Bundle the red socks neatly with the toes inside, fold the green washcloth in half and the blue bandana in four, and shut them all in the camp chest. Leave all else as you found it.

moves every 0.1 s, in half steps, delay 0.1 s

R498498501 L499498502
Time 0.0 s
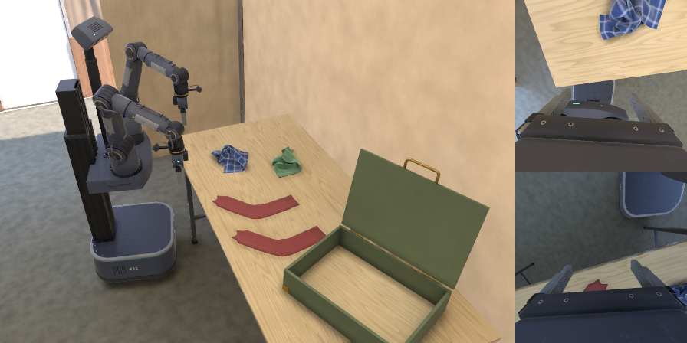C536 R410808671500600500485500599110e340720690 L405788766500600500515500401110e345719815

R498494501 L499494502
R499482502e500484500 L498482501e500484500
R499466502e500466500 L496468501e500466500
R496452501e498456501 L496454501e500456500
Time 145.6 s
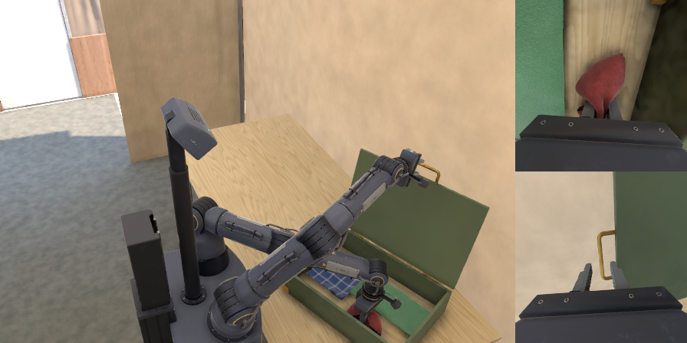C536 R629718561565541564471591471034e535708470 L588840500494600495429492430016e516766520

L497498501
L497496503500500500527
hold
L497496501500500500530
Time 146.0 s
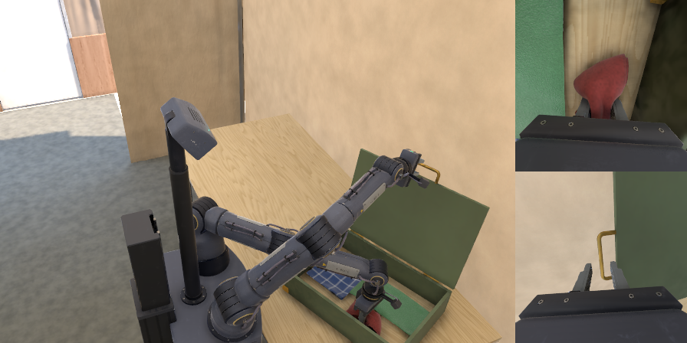C536 R629718561565541564471591471034e535709470 L588840501494600495429492430036e516766520

L498494499
L497494501500500500517
L495494502
L496494501498500499517
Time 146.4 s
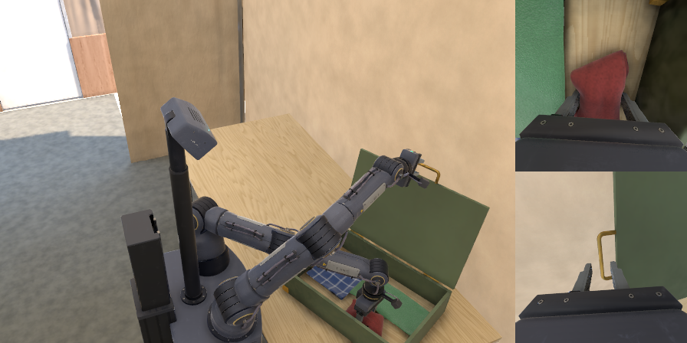C536 R629718561565541564471591471034e535709470 L588839501494600495429492430074e516766520

L497494501
L497492501
L497476501
L497454501
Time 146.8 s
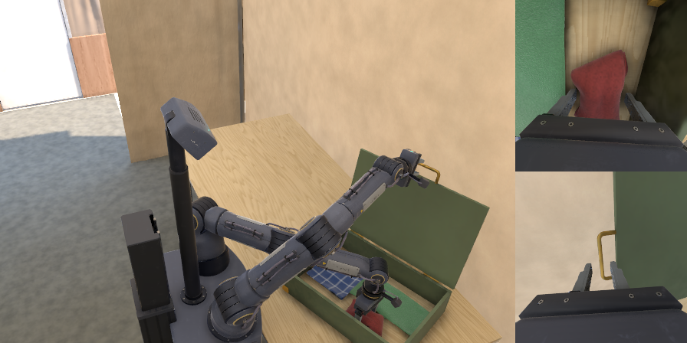C536 R629718561565541564471591471034e535708470 L588838500494600494429492430090e516765520

L497428501
L497410503
L495396502
L491394507
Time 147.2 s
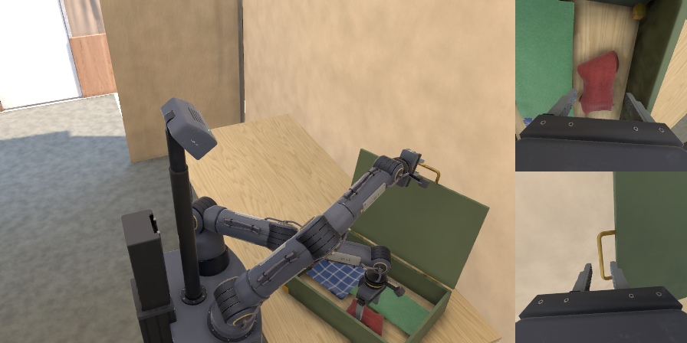C536 R629718561565541564471591471034e535708470 L588822501494600494429492430090e515758520

L475404523
L453420541e451412476
L433450556e434408470
L422478568
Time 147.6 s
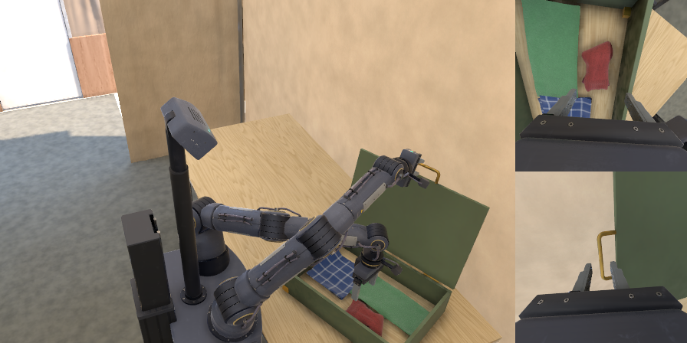C536 R629718561565541564471591471034e535708470 L582804506495600494429492430090e509743518

L418492574
L418496573
L418498574
L417496576
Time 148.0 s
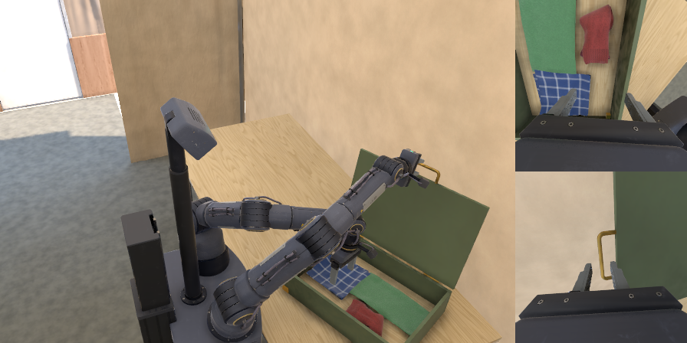C536 R629718561565541564471591471034e535709470 L565802521495600493429492430090e494728513

L417496576
L418498574
L417498576
L420496573
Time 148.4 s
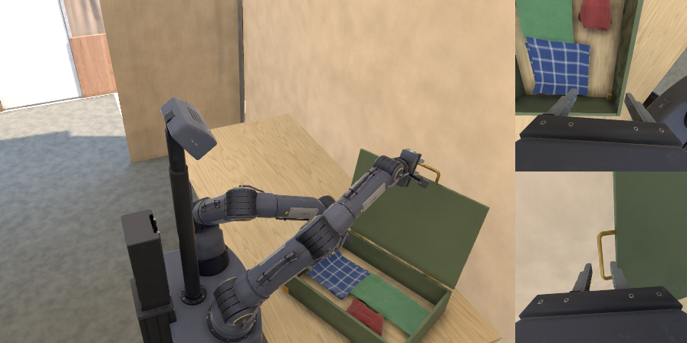C536 R629718561565541564471591471034e535709470 L549802536495600494429492430090e483717514

L418496574
L418496574
L418496573
L420496573
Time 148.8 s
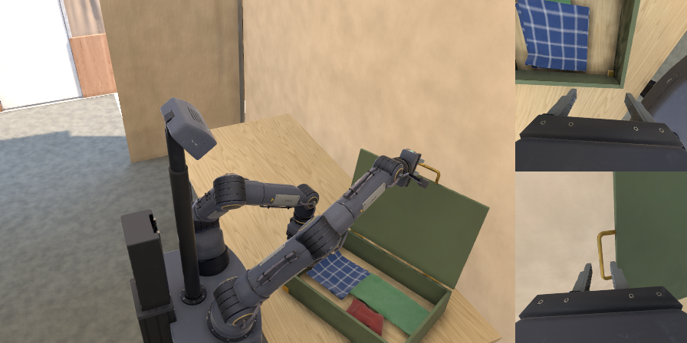C536 R629718561565541564471591471034e535709470 L532801551495600494429492430090e475709518

L422498574
L424498568
L440498553
L457496537
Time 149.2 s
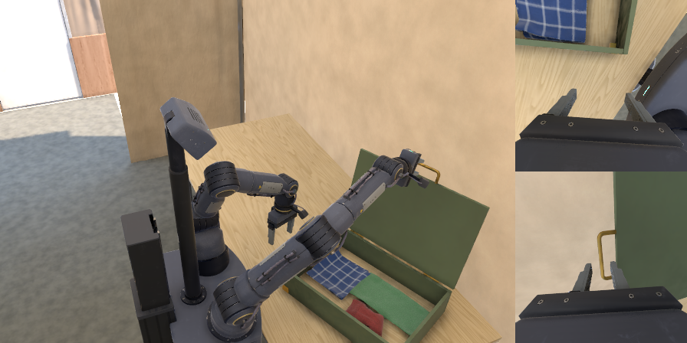C536 R629718561565541564471591471034e535709470 L516801566495600493429492430090e469702524

L477498523
hold
L497500501
hold
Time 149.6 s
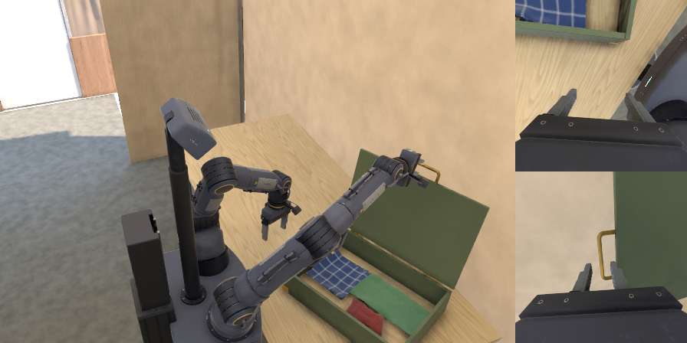C536 R629718561565541564471591471034e535709470 L512801570494600494429492430090e467701527

R499498502 L498498499
R510506512
R523514525
R532522535
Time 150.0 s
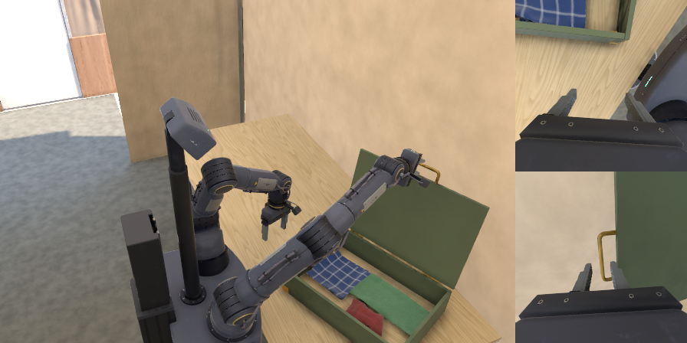C536 R630719563565541564471591471034e536710471 L512801569494600494429492430090e467701526

R534522540
R533522538
R526516529501500498496
R514508516
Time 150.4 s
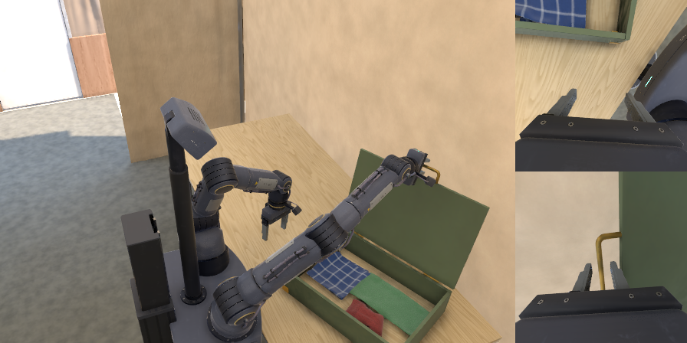C536 R638724571565541564470591471034e542717481 L512801570494600494429492430090e467701526

R504500506
R499498502
R499500502500500500496
R499500502
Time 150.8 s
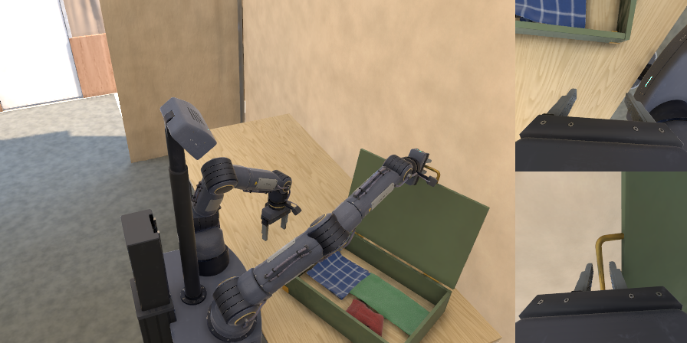C536 R640725572566541564471591471026e544720484 L512801569494600494429492430090e467701526

R499498502500500500496
R497498501
R497498501500500500496
hold
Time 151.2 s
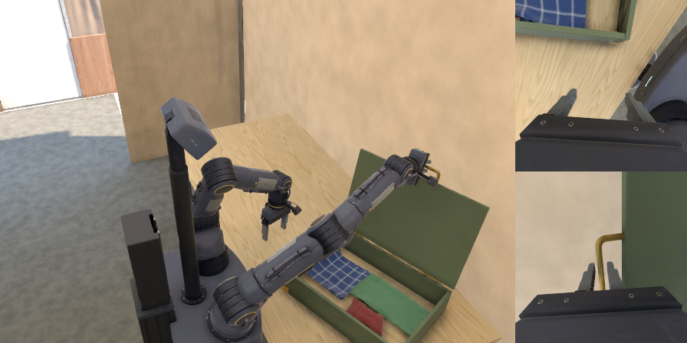C536 R640725572565541564471591471018e544720485 L512801569494600494429492430090e467701526

R496498501500500500496
hold
R498498499500500500496
hold
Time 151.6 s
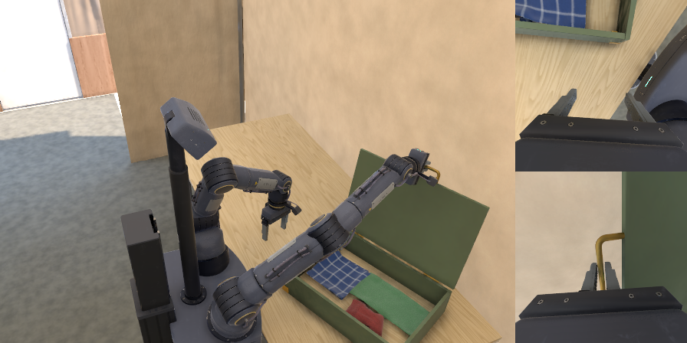C536 R640725572565541564470591471010e544720485 L512801569494600494429492430090e467701526

R493496495500500500497
R479494482497500503500
R459492462492500505500
R438492441488500510500
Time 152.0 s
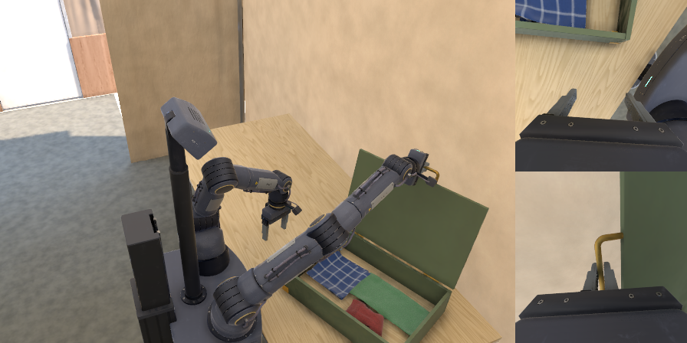C536 R638725570564543563469590470010e543719483 L512801570494600494429492430090e467701526

R424496428484500514500e459450426
R420502422484500515500
R418508421482500515500
R418516421482500515500
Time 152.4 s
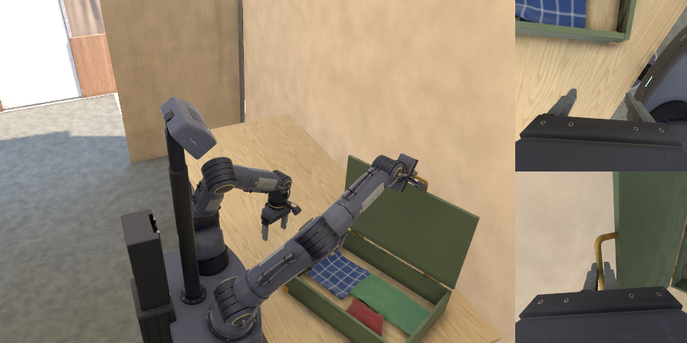C536 R622724555560555558460583462010e534708468 L512801569494600494429492430090e468700526

R416522421483500517500
R416530421483500517500
R419536424484500515500
R420542426483500517500
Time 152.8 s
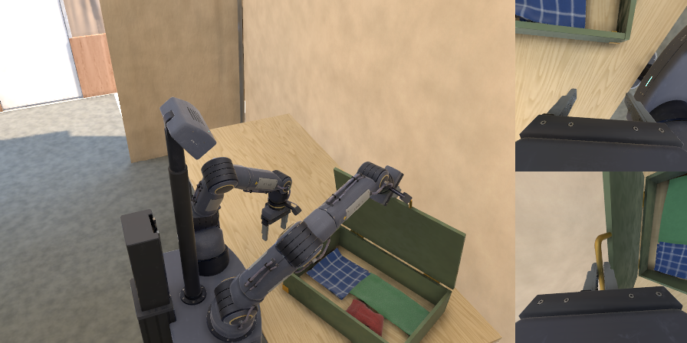C536 R605729538553568551451574453010e520700455 L512801569494600494429492430090e468700526

R420548426481500517500
R423552430483500517500
R427558431483500517500
R430562436483500517500
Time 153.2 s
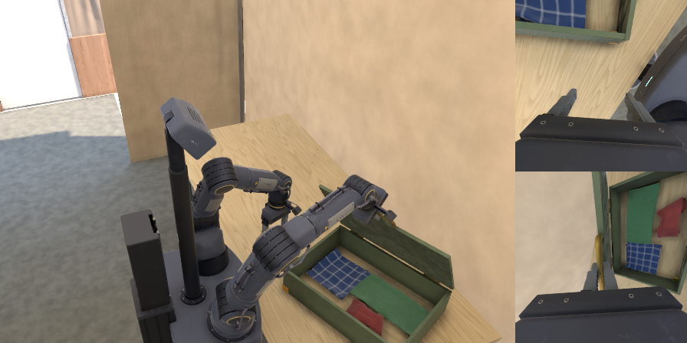C536 R589740523544579543443561445010e506696447 L512801569494600494429492430090e468701527

R431570437483500517500
R434576440485500518500
R438580443485500518500
R444582450483500517500
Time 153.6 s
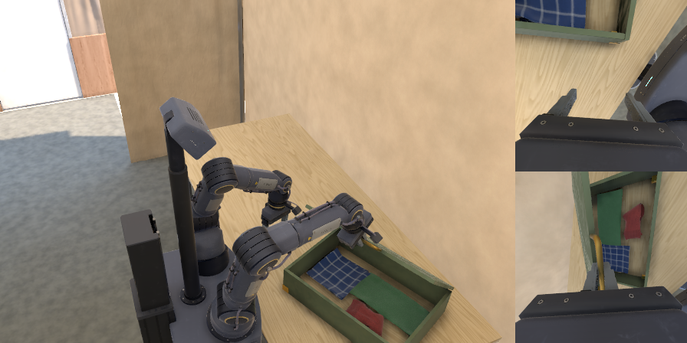C536 R576756509534588533437548438010e495694443 L512801569494600494429492430090e468701527

R445588452483500517500
R452590457485502518500
R455596460485502518500
R459598466486502516500
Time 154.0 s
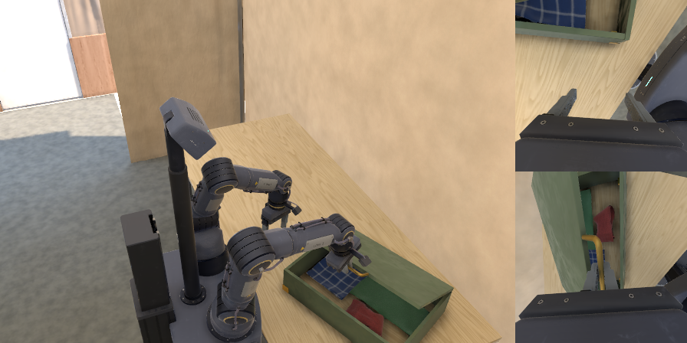C536 R565775499523595522432532434010e491693443 L512801569494600494429492430090e468701527

R464600470486502516500
R469602474485502518500
R473600480485500518500
R479592486488502515500
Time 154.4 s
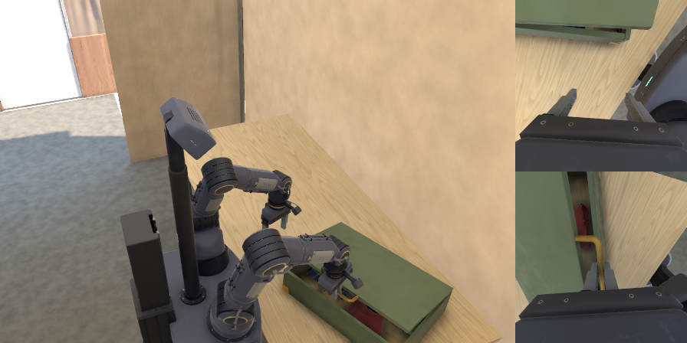C536 R558798492512599510430516431010e500695443 L512801569494600494429492430090e468701527

R486578491489502513500
R489558494492502510500
R492536497495502507500
R494528498496502505500
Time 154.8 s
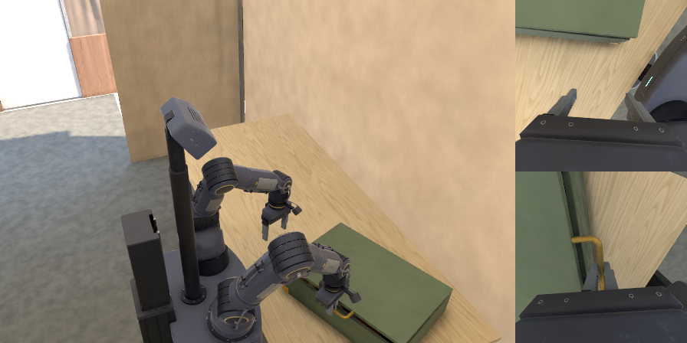C536 R556813490504600503429505430010e515699446 L512801569494600494429492430090e468701526

R494526500496502505500
R494524500496502505500
R494520500496502505500
R496510501
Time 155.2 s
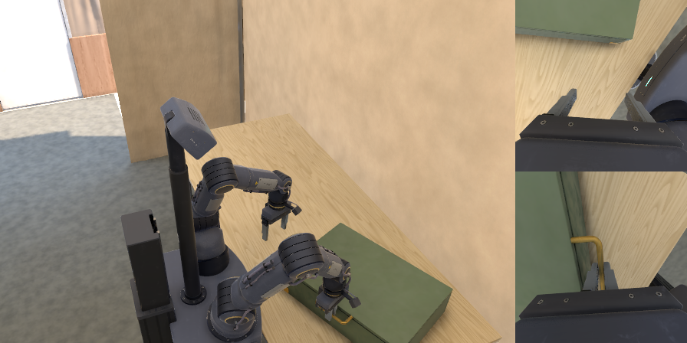C536 R555819490502600500429501430010e521702448 L512801569494600494429492430090e468700526

hold
hold
R496502501501502503507
R496502501501502503524
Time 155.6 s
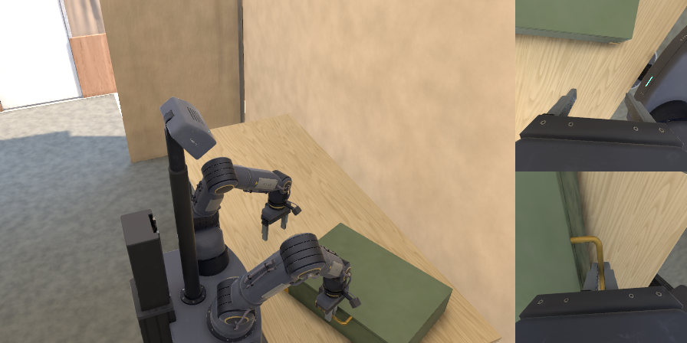C536 R555819490501600499429500430010e522703448 L512801569494600494429492430090e468700526

hold
R496496501
R497476501
R500452500
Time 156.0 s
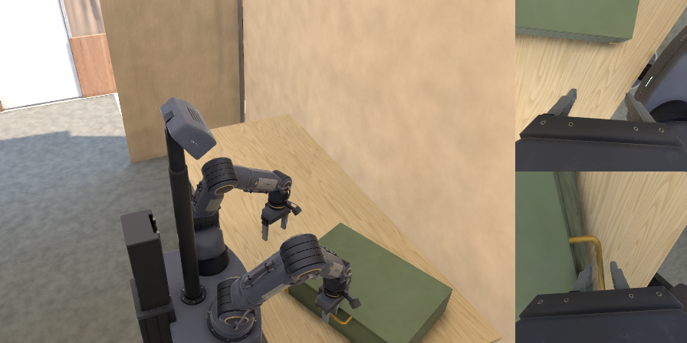C536 R555819489500600500429500430034e522703448 L512801569494600494429492430090e468701526

R508424501
R517406500
R530398498
R537404497
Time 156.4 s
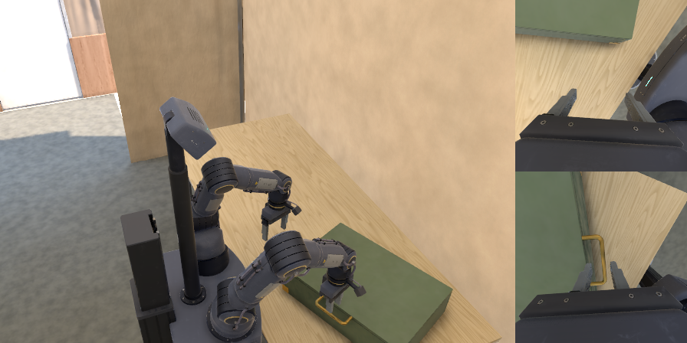C536 R557803489500600500428500430034e513699446 L512801569494600494429492430090e468700526

R536422496
R527442497
R513470498
R502488501
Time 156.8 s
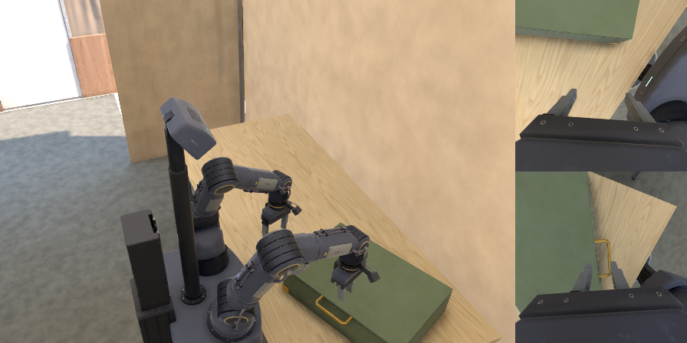C536 R564788488500600500428500430034e508697445 L512801569494600494429492430090e468701527

R497498501
hold
hold
hold
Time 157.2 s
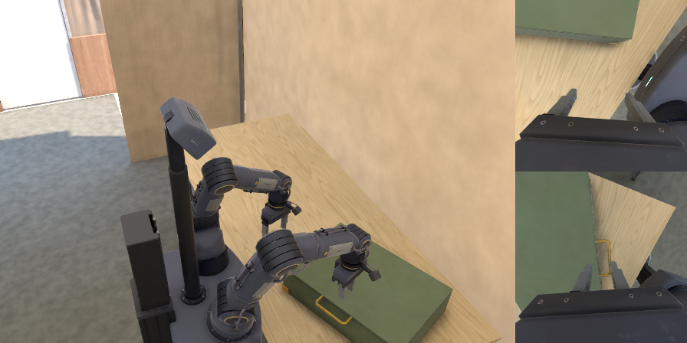C536 R565788488500600500428500430034e508697445 L512801569494600494429492430090e468701526

hold
hold
hold
hold
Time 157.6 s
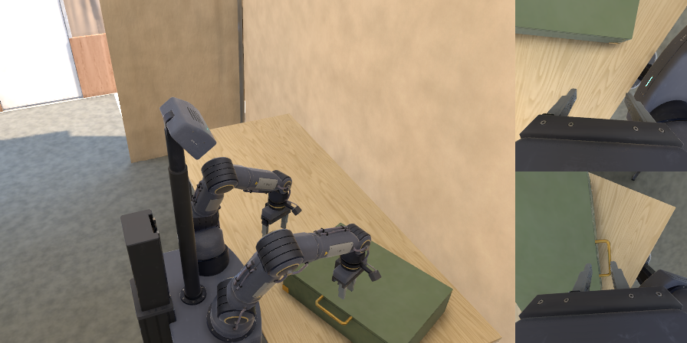C536 R565788488500600500428500430034e508697445 L512801569494600494429492430090e468701526

done
